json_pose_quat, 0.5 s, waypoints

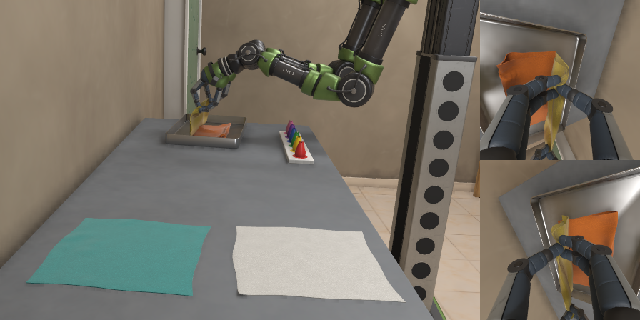R 662 -79 112, 42 0 -91, -90 7 -42, 0, tips 0 -3 141, 12 6 144, -12 6 144. L 667 113 112, 42 -1 -91, 91 4 42, 0, tips 0 4 141, 12 -7 144, -12 -7 144. Base. Camera 398 1665 397, 8 -96 -28, -99 -10 5
{"right": {"position": [0.662, -0.079, 0.112], "rotation": [0.158, -0.664, 0.715, -0.149], "gripper": 0.000, "thumb": [0.000, -0.003, 0.141], "index": [0.012, 0.006, 0.144], "middle": [-0.012, 0.006, 0.144]}, "left": {"position": [0.667, 0.113, 0.112], "rotation": [0.159, 0.678, 0.703, 0.147], "gripper": 0.000, "thumb": [0.000, 0.004, 0.141], "index": [0.012, -0.007, 0.144], "middle": [-0.012, -0.007, 0.144]}, "base": [0.000, 0.000, 0.000]}

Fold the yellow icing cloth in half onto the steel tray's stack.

{"right": {"position": [0.643, -0.081, 0.092], "rotation": [0.156, -0.668, 0.713, -0.147], "thumb": [0.000, 0.015, 0.130], "index": [0.012, -0.010, 0.136], "middle": [-0.012, -0.011, 0.135]}, "left": {"position": [0.652, 0.112, 0.092], "rotation": [0.159, 0.674, 0.706, 0.148], "thumb": [0.000, -0.014, 0.130], "index": [0.012, 0.008, 0.136], "middle": [-0.012, 0.010, 0.136]}}
